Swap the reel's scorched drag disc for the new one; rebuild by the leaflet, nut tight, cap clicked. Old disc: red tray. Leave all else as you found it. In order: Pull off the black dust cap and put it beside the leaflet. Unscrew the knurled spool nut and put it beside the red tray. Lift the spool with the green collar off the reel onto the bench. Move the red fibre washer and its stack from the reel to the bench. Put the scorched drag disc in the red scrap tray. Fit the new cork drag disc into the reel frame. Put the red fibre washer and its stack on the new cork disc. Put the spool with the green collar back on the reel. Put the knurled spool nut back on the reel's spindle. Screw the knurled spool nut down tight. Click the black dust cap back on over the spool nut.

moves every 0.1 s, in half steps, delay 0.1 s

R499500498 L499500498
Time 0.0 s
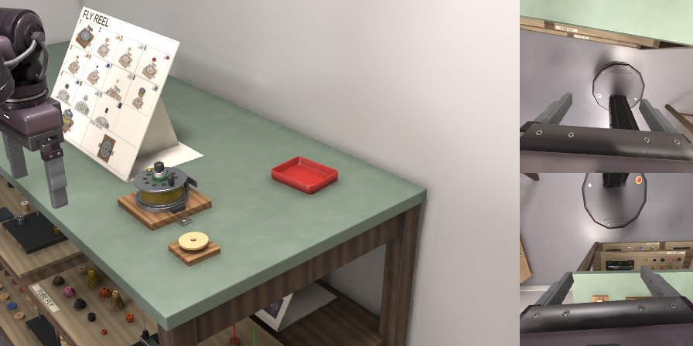C527 R420605452500600500433500574110e400574368 L377608492500600500568500426110e293569464

hold
L498498499
R498498499 L498498499
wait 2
R502500499500502500460
R516502496500512500460 L499500498500494500500
R533506493500524500460 L499500498500488500500
R557510490500540500460 L501498498500482500500
R579514486500554500469 L500498500500476500500
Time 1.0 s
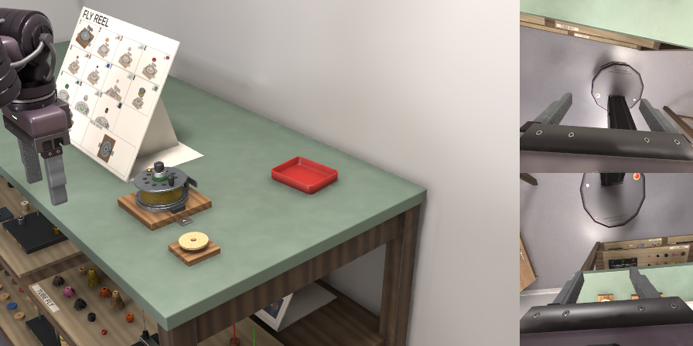C527 R426607452500600500443500582060e399574369 L377608492500600500572500431110e293569465

R587516482500560500500 L498500499500470500500
R589516476501562498500 L499500498500468500500
R589516468501562498500 L499498498500470500500
R587516461500562500500 L498498499500472500500
R585516454500562500500 L499500498501480498500
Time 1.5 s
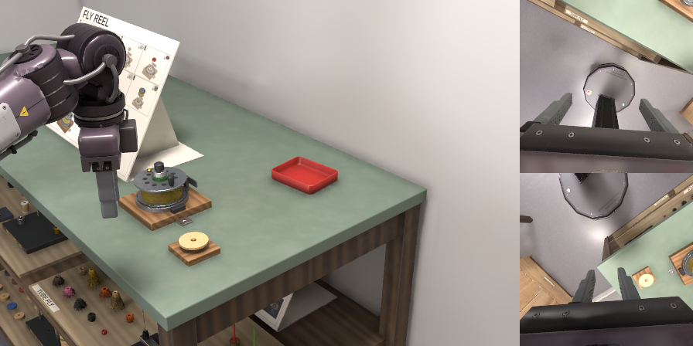C527 R449611447500600500493500600036e400575374 L377608492500600499587500451110e292569467

R583516446499562498500 L499500498500488500500
R582516437499562498500 L499498498500494500500
R580516430501562498500
R573516424500562500500
R568516418498560499500
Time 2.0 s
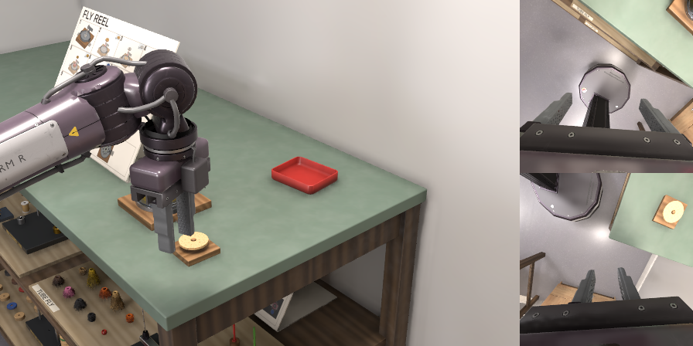C527 R472616431500600501551500586036e402576379 L377608492500600500592500462110e292569468

R563516416499558498500
R556514419499554498500
R537510438500540500500
R522504461500526500500
R510502480498512499500
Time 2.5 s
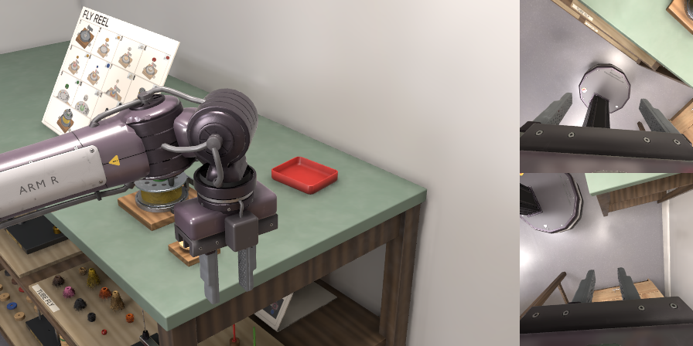C527 R489620410500600501587500549036e406577382 L377608491500600500592500461110e292569468

L496500501
hold
hold
hold
hold
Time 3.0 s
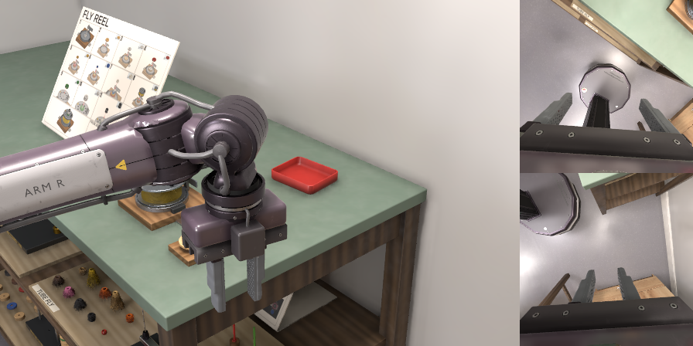C527 R490621407500600500589500545036e408577382 L377608492500600500592500461110e292569467

R498496499
R496496499
L496498499
hold
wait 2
B500499502
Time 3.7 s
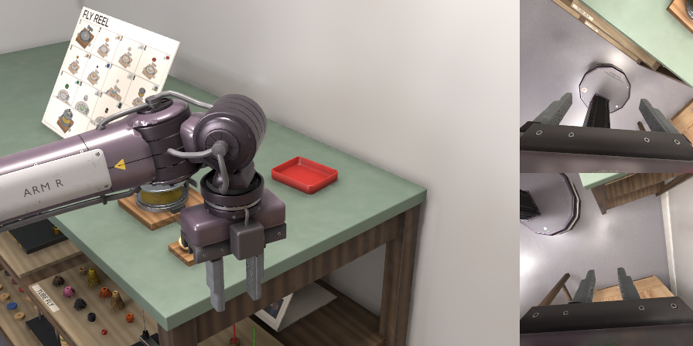C527 R490620407500600500589500545036e407577381 L377608491500600500592500461110e291569467

B499498507
B499496515
B498493523
B497491531
B497489539
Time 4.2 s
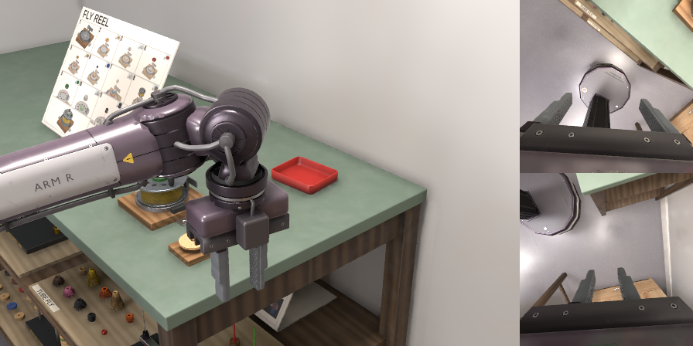C527 R491620413500600500587500550036e410577382 L374608491500600500594500467110e290569463

B497487546
B496485552
B496483557
B495482562
B495481568
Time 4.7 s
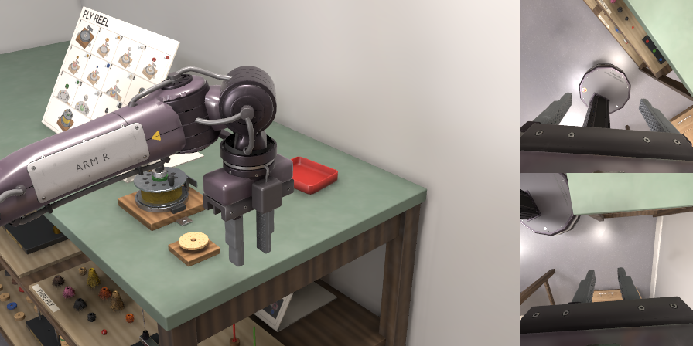C527 R494620434500600500575500566036e420577387 L364608487500600500599500486110e287569444

B495479572
B495478575
B495477577
B495477579
B494477580
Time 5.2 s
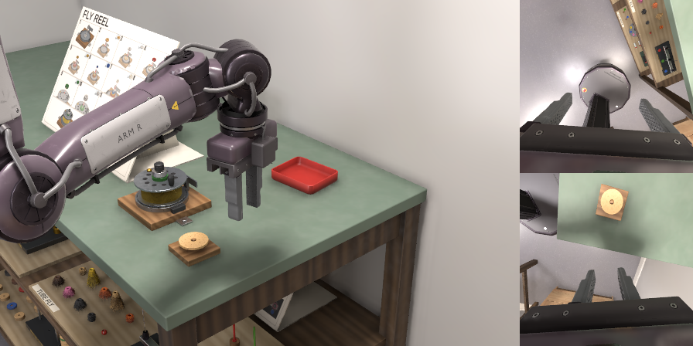C527 R491620464500600500553500585036e433577397 L351608477500600500599500515110e290569415

B494477581
B495477580
B495477578
B495478576
B495479574
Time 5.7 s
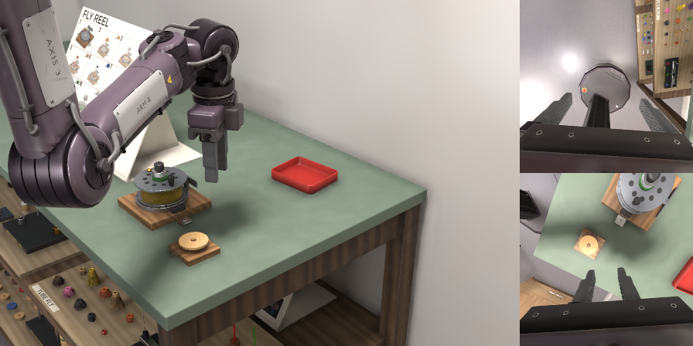C527 R478620493500600500525500597036e443577413 L341608463500600500590500544110e301569386

B495480570
B495481565
B495483560
B496484554
B497486548
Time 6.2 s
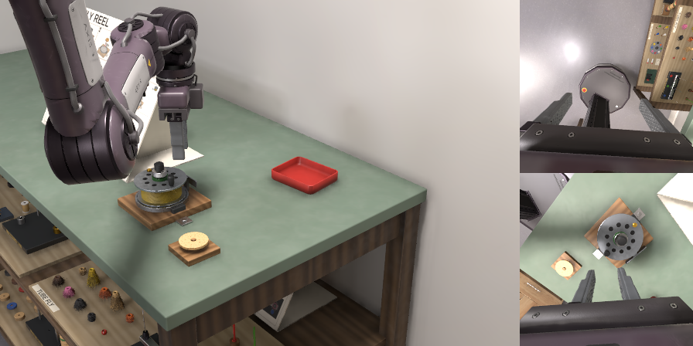C527 R461620514500600500499500600036e448577427 L336608450500600500575500566110e318569364

B497488541
B497490534
B498492527
B498495519
B499497511
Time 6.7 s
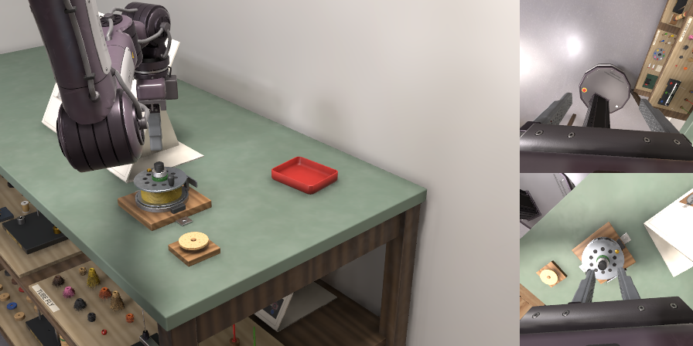C527 R450620523500600500486500599036e449577436 L335608443500600500566500575110e330569354

hold
hold
R505506489 B500500500
R512518481
R511532483
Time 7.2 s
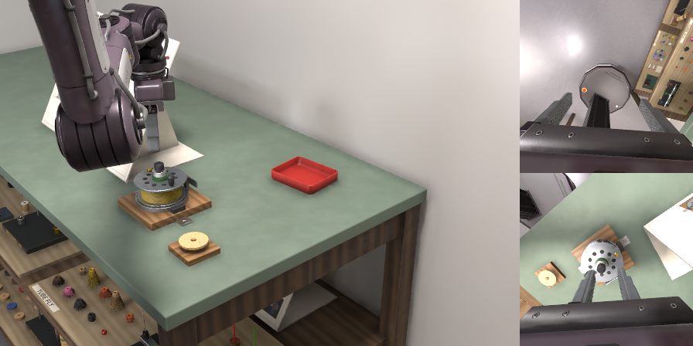C527 R450622522500600500484500599036e448577435 L334608442500600500565500576110e332569353

R508542488
R502536494
R499524498
R499514498
R501506498
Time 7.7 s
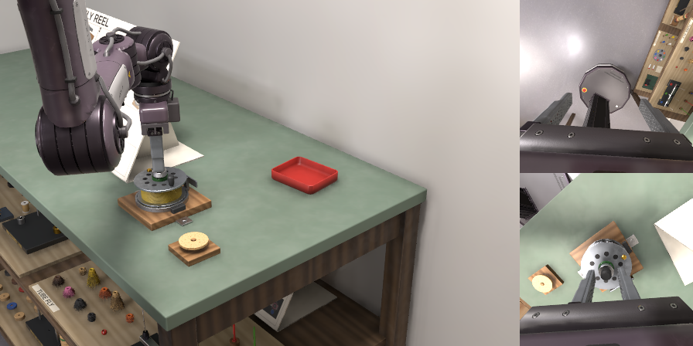C527 R451631521500600500484500599036e443577434 L335608442500600500565500576110e332569353

hold
hold
R501498498500500500464
hold
hold
hold
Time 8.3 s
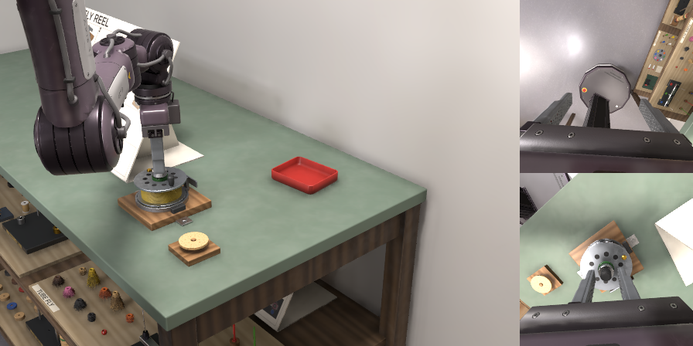C527 R451631521500600500484500599032e443577434 L335608442500600500565500576110e332569353

hold
hold
hold
hold
R501488498
R498476499500502500500
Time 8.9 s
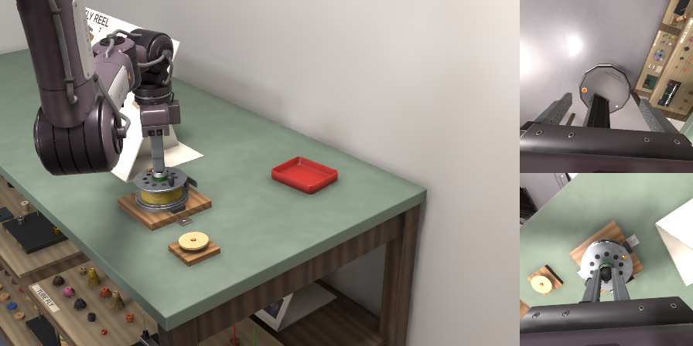C527 R451631521500600500484500599017e443577434 L335608442500600500565500576110e332569353

R489470503500512500500
R476470510500526500500
R463476520500534500500
R450488527500536500500
R443496529500536500500
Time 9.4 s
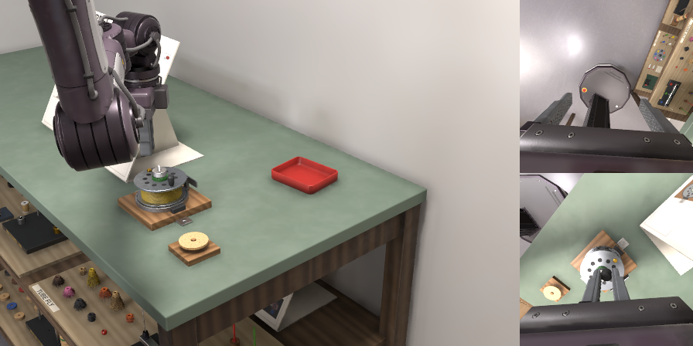C527 R443624525500600500509500600017e448577440 L335608442500600500565500576110e332569353

R441496530500536500500
R441498528502536501500
R443500529502536501500
R444502527500536500500
R448504526500536500500
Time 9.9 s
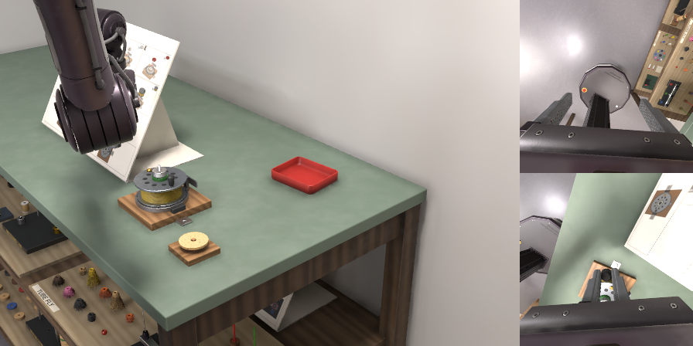C527 R429625533500600500540500592017e445576449 L335608442500600500565500576110e332569353

R451508525500538500500
R453514524500538500500
R458518521502536501500
R461522518502536501500
R468526516500536500500
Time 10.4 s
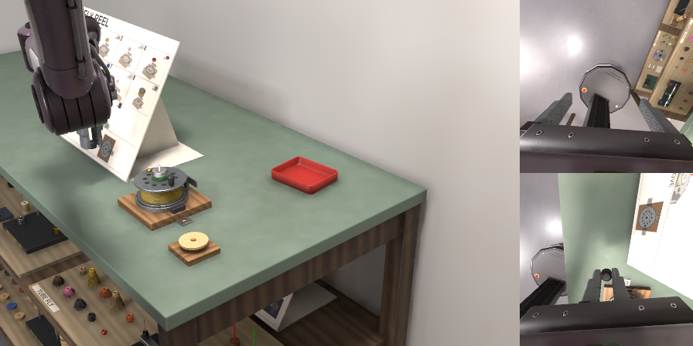C527 R416629540500600500570500572017e435573459 L335608442500600500565500576110e331569353

R473532513500536500500
R478538512502536501500
R483544509502536499500
R488550505501536498500
R493552502500534500500
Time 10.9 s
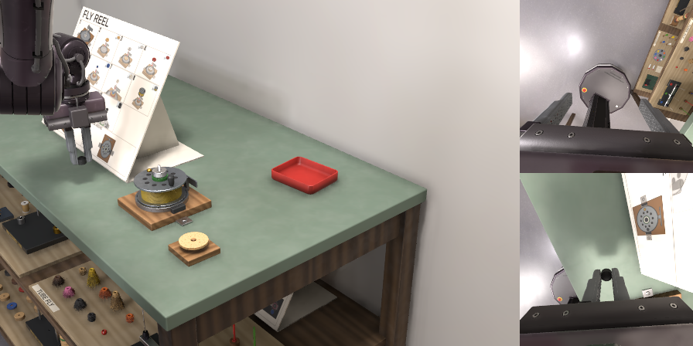C527 R409640544500600500590500543017e419569463 L334608442500600500565500576110e331568353

R496548499502522501500
R499540498
R501526498
R502512499
R501504498
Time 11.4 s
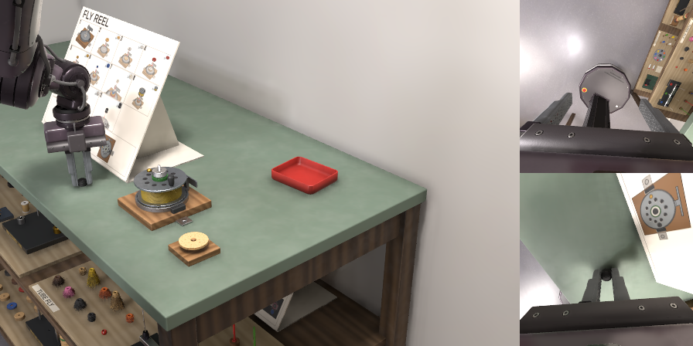C527 R408651544500600500595500530017e413566465 L334608442500600500565500576110e331568353

hold
hold
R501500496500500500519
hold
hold
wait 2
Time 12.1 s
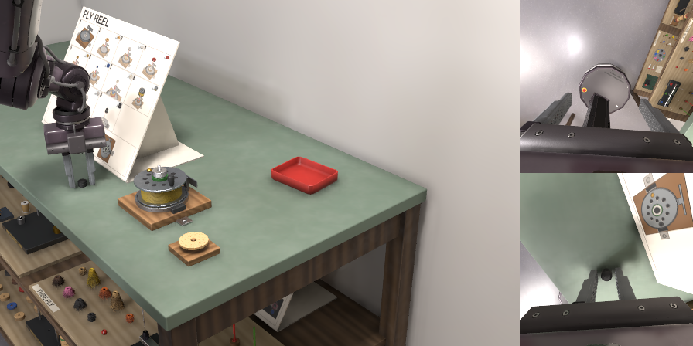C527 R408652544500600500595500530035e413566465 L334608442500600500565500576110e332569353

hold
R502488499
R502468501500502500500
R505444497498510499500e513506500
R511420493498520499500
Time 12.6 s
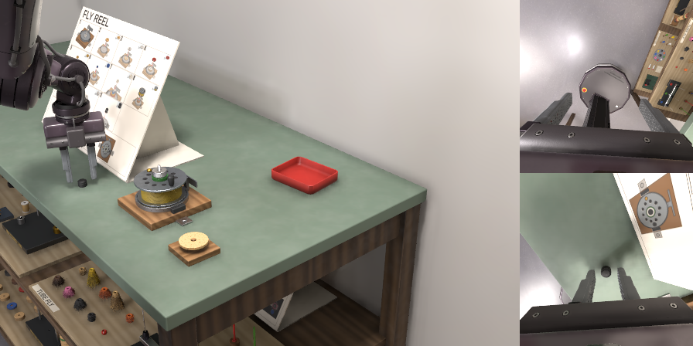C527 R409645544500600500596500527036e414567464 L334608442500600500565500576110e331569353

R522412488500530500500e544512505
R537418482500534500500e586518507
R553440470500534500500e615522499
R571466457498532501500e615520478
R582484449498530501500e594518457
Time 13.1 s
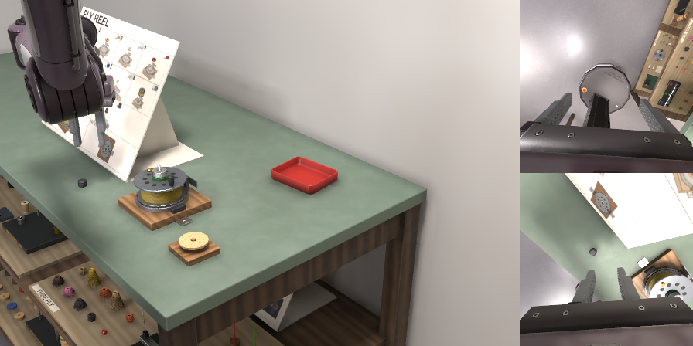C527 R421627538500600501600500497036e438572462 L335608442500600500565500576110e332569353

R586492449498528499500e567514443
R586498451498528499500e546514437
R586500451498528499500e530512434
R581506453500528500500e515508442
R575516458500528500500e501504456
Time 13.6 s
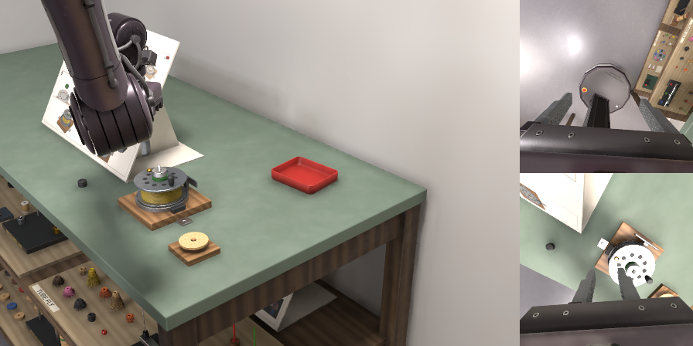C527 R444626525500600500595500470036e451576444 L335608442500600500565500576110e332569353

R553526468500522500500
R525530485
R503526497501502498500
R498516499
R499508498
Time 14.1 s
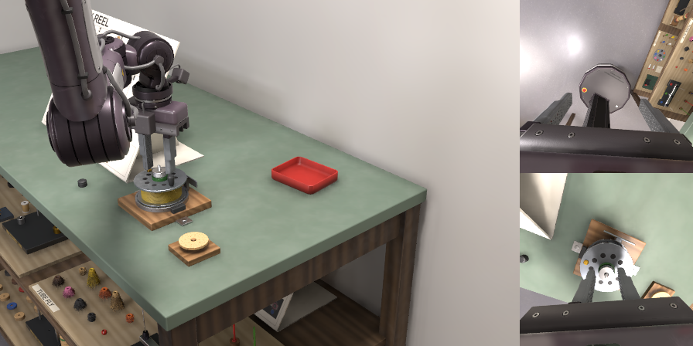C527 R451633521500600500592500461036e444577441 L335608442500600500565500576110e332569353

hold
hold
R501498498500500500473
hold
hold
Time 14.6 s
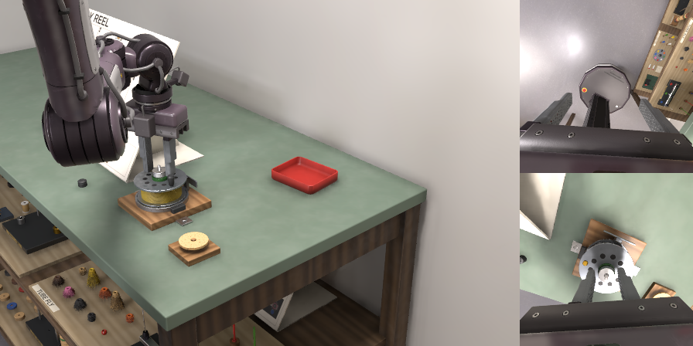C527 R452634521500600500592500461036e443577441 L335608442500600500565500576110e332569353

hold
hold
R499498498500500500500
hold
hold
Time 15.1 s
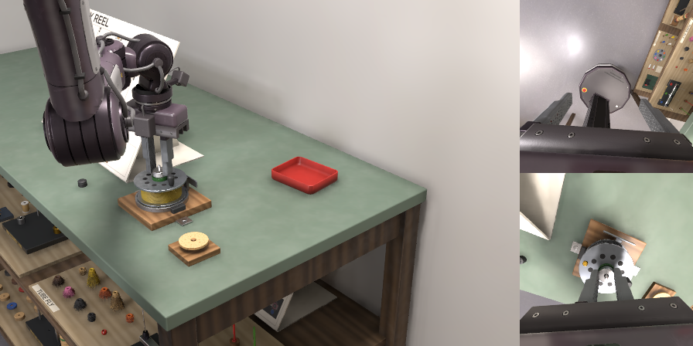C527 R452634521500600500592500460024e443577441 L335608442500600500565500576110e332569353

R499498498500458500500
R499498498500416500500
R501498498500400500500
R501498498500394500500
R501498498500392500500
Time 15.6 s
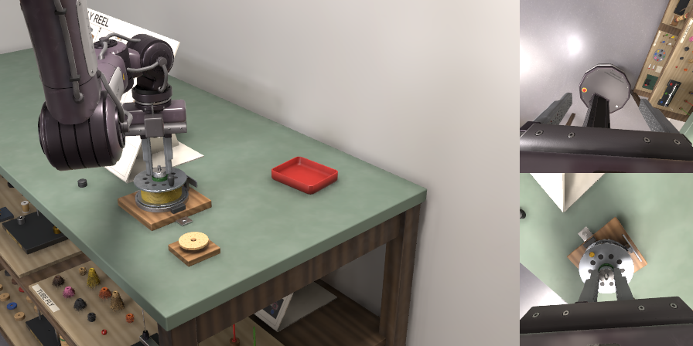C527 R452634521500600500598500521023e443577438 L335608442500600500565500576110e332569353

R501498498500394500500
R501498498499394502500
R501498498499394502500
R501498498500394500500
R501498498500394500500
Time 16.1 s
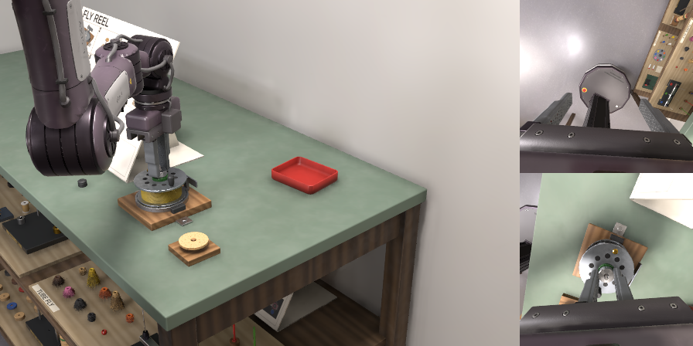C527 R451634521500600500531500595023e441577433 L335608442500600500565500576110e332569353

R501498498500394500500
R502498499500392500500
R502498499499392502500
R502498499500394500500
R502498499500394500500
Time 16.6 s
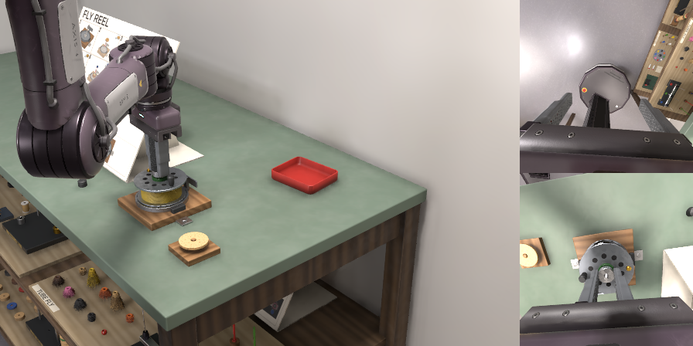C527 R451634521500600500434500575023e439577431 L334608442500600500565500576110e332569353

R502498499500394500500
R502500499500394500500
R502500499500394500500
R502500499500394500500
R502500499500394500500
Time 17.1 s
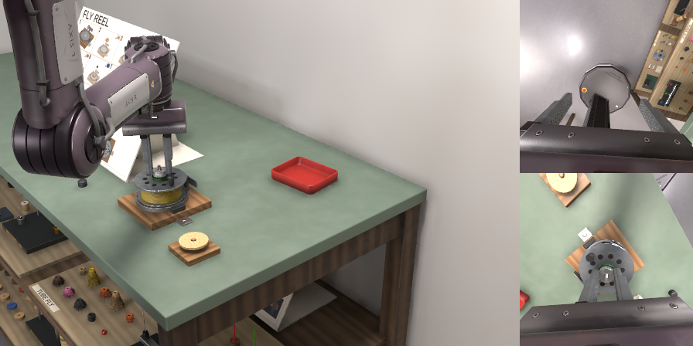C527 R451634521500600500402500482023e437577433 L334608442500600500565500576110e332569353

R502500499500394500500e497500524
R501500498499394502500
R501500498500394500500
R501500498500392500500
R501500498500394500500
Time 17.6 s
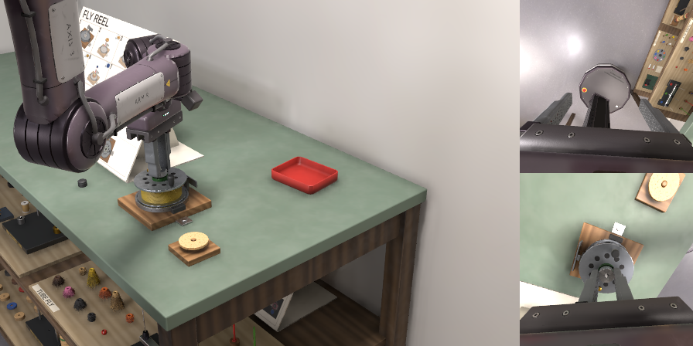C527 R451634521500600500466500406023e436577438 L335608442500600500565500576110e332569353

R501500498500394500500e505498518
R501500498500394500500e503498509
R501500498500394500500e503500503
R501500498500394500500e504500501
R501500498500392500500e504500501
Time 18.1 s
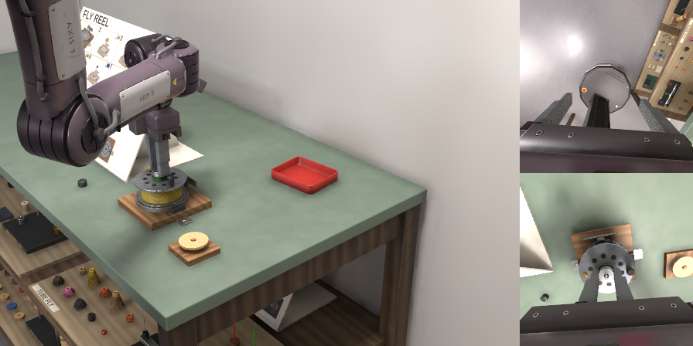C527 R451634521500600500563500423023e436577442 L335608442500600500565500576110e332569353

R501500496500392500500e502500499
R501500496500398500500e502500501
R501500496498416499500e502500501
R503500497498440499511
R503500497500468500500
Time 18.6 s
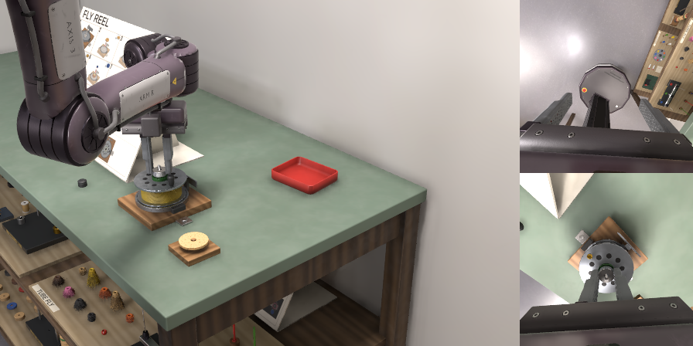C527 R451633521500600500600500508023e436577442 L334608442500600500565500576110e332568353

Re502502494
hold
hold
hold
R498498499500508500500
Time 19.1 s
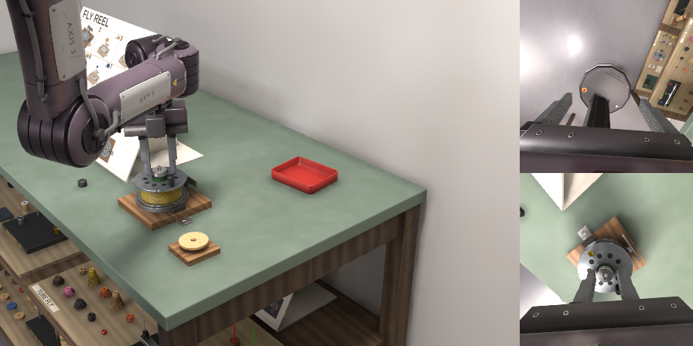C527 R452634521500600500599500512034e436577441 L335608442500600500565500576110e332569353

R498498499500540500500
R499498498500574500500
R499498498501594498500
R499498496501602498500
R501498498502602501500
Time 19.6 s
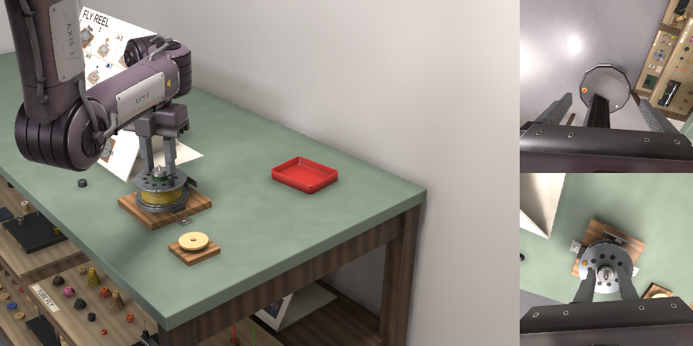C527 R451634521500600499589499454034e436577439 L335608442500600500565500576110e332569353

R499500498502602501500
R499498498501602498500
R501498498501602498500
R501498498500602500500
R501498498500602500500
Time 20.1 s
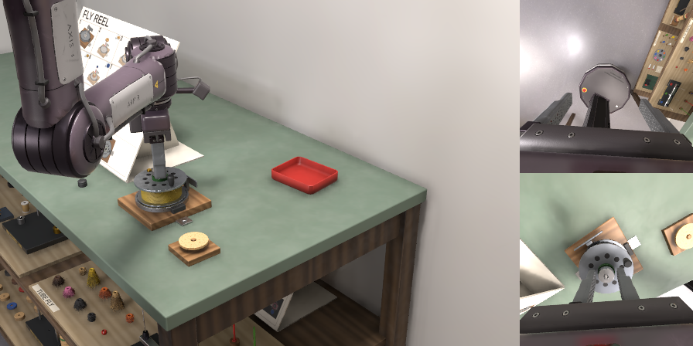C527 R451634521500600500509500400034e437577433 L335608442500600500565500576110e332569353

R501498498500602500500
R501498498501602498500
R499500498501602498500
R501500498500602500500
R499498498500602500500
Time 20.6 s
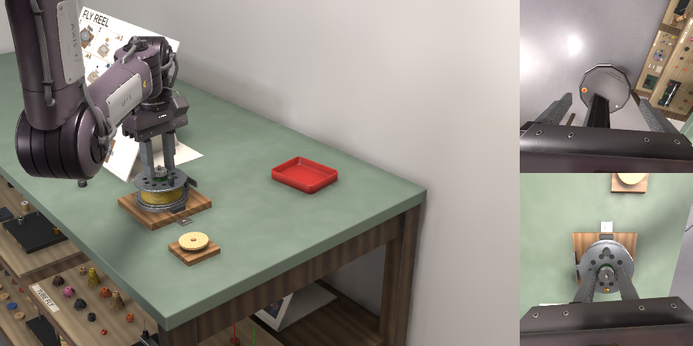C527 R452634521500600500421500438034e438577431 L335608442500600500565500576110e332569353

R498498499500602500500
R501498498500602500500
R501498498500602500500
R501500498500602500500
R498500499500602500500
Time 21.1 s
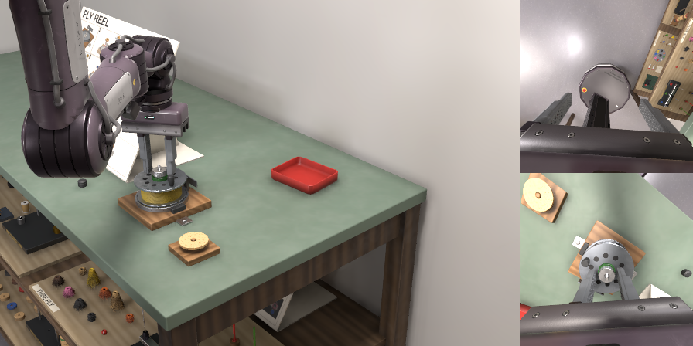C527 R452634521500600500405500533034e440577432 L335608442500600500565500576110e332569353

R499498498498602499500
R501498498498602499500
R501498498500602500500
R499498498500602500500
R500498500501602498500
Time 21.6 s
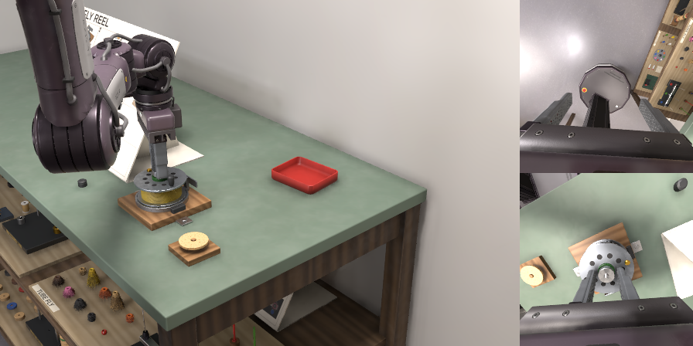C527 R451634521499600500486500599034e442577437 L335608442500600500565500576110e332569353

R501498498501602498500
R499498498500602500500
R501498498500602500500e505498518
R501500498498602499500e502500507
R499500498500602500500e499500502
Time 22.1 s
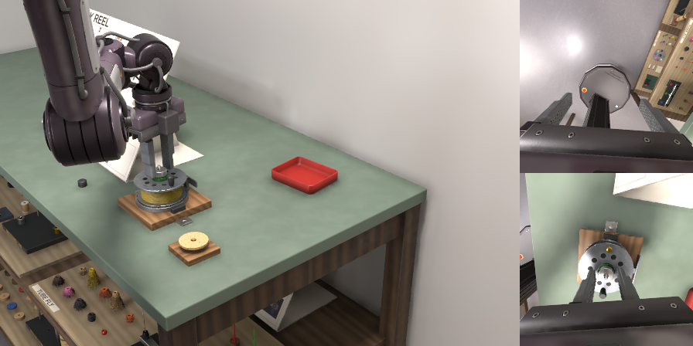C527 R452634521500600500569500573034e443577441 L335608442500600500565500576110e332569353

R501498498500602500500e499500502
R499498498500598500500e499500502
R501498498500582500500e500500500
R501498498500558500500
R499498498500530500500
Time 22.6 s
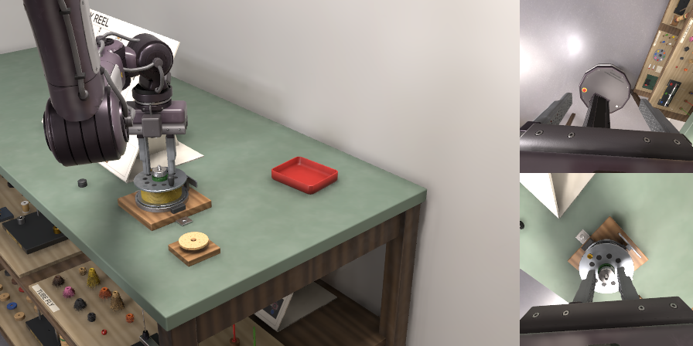C527 R452634521500600500600500494034e444577441 L335608442500600500565500576110e332569353

hold
hold
R501498498500500500475
hold
hold
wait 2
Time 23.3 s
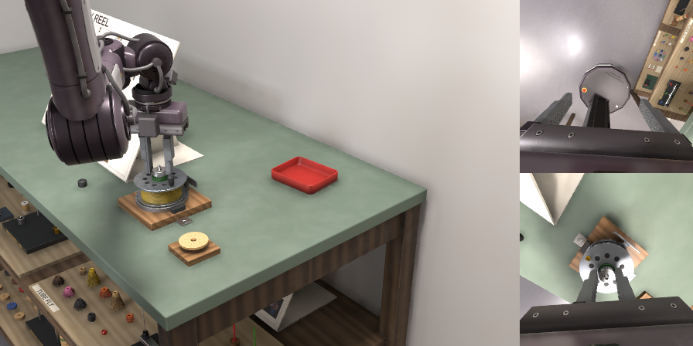C527 R452634521500600500599500485025e444577441 L335608442500600500565500576110e332569353

hold
hold
hold
R501498498500460500500
R501498498500420500500
R501498498502404501500
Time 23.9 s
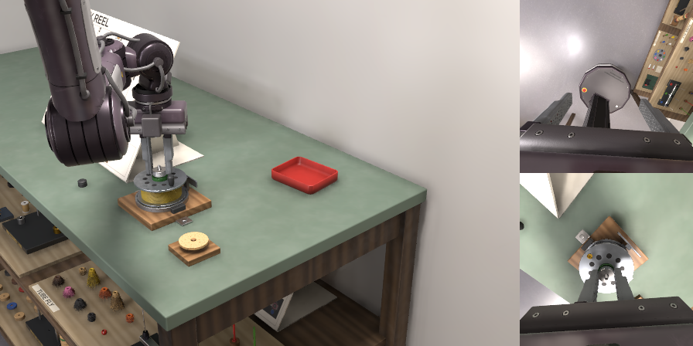C527 R452634521500600500599500516025e444577440 L335608442500600500565500576110e332569353

R501498498502398501500
R501498498500398500500
R501500498500398500500
R501500498500398500500
R501500498500398500500
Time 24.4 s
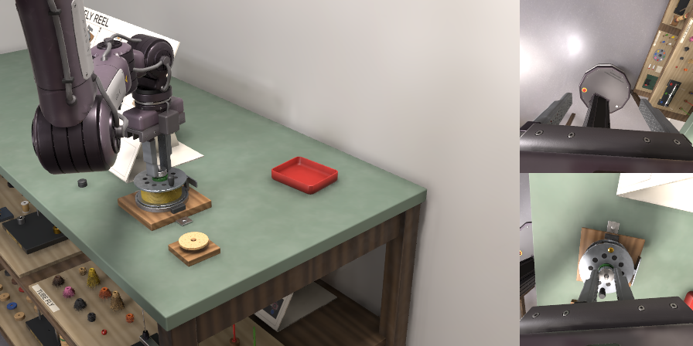C527 R451634521500600500549500587025e442577435 L335608442500600500565500576110e332569353

R501500498500398500500
R501500498500398500500
R501500498500398500500
R502500499500398500500
R502500499500398500500
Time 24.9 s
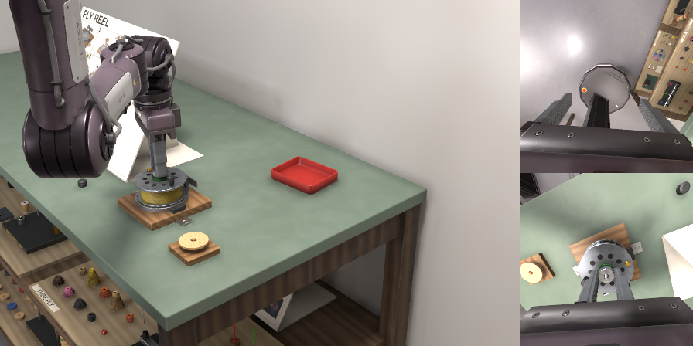C527 R451634521500600500454500589025e440577432 L335608442500600500565500576110e332569353

R502500499500398500500
R502500499500398500500
R502500499500398500500
R502500499500398500500
R502500499500398500500
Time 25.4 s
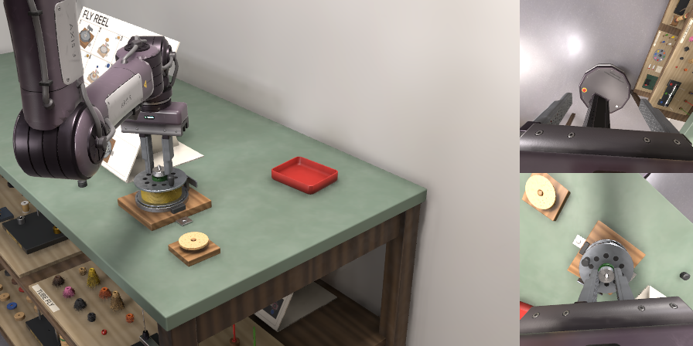C527 R451634521500600500400500500025e438577432 L334608442500600500565500576110e332569353

R501500498500398500500
R501500498500398500500
R501500498500398500500
R501500498500398500500
R501500498500398500500e500500527
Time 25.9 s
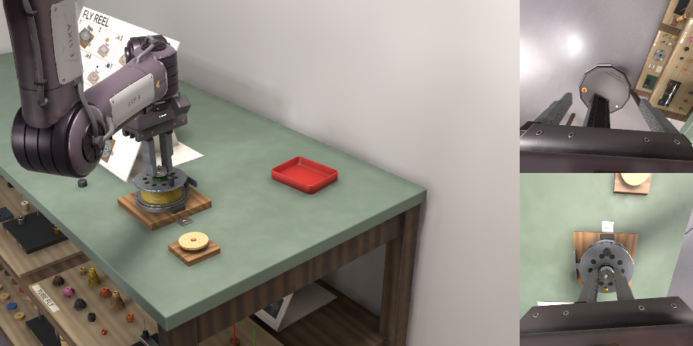C527 R451633521500600500446500416025e436577435 L335608442500600500565500576110e332569353

R501500498500398500500
R501500498500398500500
R501500498500398500500
R501500498500398500500
R501500498500396500500e505500510
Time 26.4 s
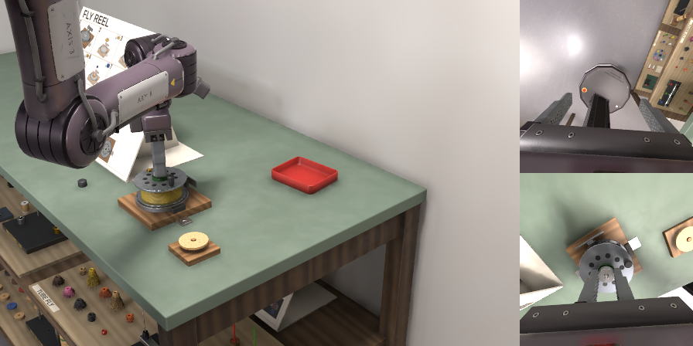C527 R451633521500600500532500405025e436577441 L335608442500600500565500576110e332569353

R501500498500396500500e507500498
R501500498500398500500e507500498
R501500496500398500500e502502501
R501500496500402500500e502502501
R501500496498420499500e502502501
